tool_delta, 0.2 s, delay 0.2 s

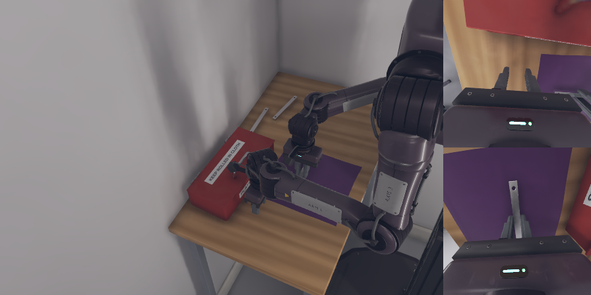R 134 1100 895, 0 100 1, -86 0 51, 14. L -10 1081 766, -9 99 5, 50 0 86, 34. Base. Camera 1130, -8 73 68, 99 11 0

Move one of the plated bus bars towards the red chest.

R499499506500500500486 L500500500 B500500500
